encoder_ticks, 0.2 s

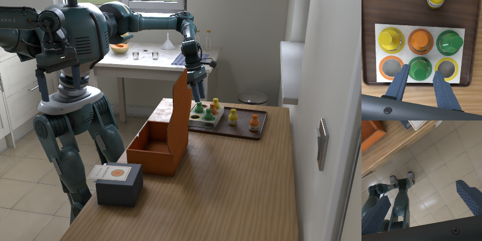R joints -3 114 15 121 117 -87 34, 336 -357 1140, 0 0 -100, 0 -100 0, 110. L joints 85 56 -97 112 71 -74 64, 465 242 948, 23 1 -97, 8 -100 1, 40. Torso joints 448. Base. Camera 1224 -1067 1536, -50 76 -42, 84 54 -1
2011,3349,2220,3420,3375,1058,2433,110,3010,2687,945,3322,2855,1207,2772,40,448,0,0,2048

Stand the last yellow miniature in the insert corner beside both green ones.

2012,3353,2224,3416,3381,1055,2431,110,3044,2654,943,3247,2900,1202,2721,40,444,0,0,2048
